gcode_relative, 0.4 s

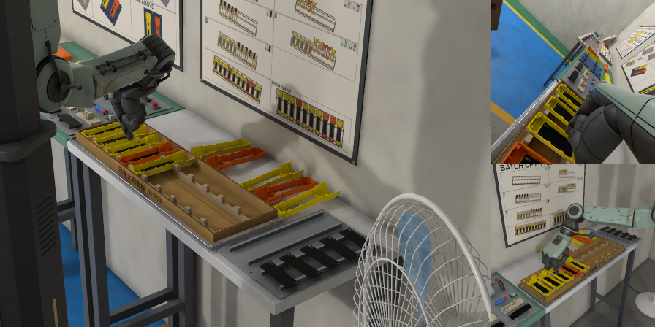R 475 44 47, 8 -6 -99, 53 85 0, 0, tips 27 53 97, 23 57 149, 8 52 90, -14 48 80. Base. Camera -1047 -807 870, 83 31 -46, 36 -93 2

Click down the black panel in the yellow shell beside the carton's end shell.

G91 G1 X14.6 Y22.2 Z-18.2
M100 (index) 0.7 -1.5 -0.7
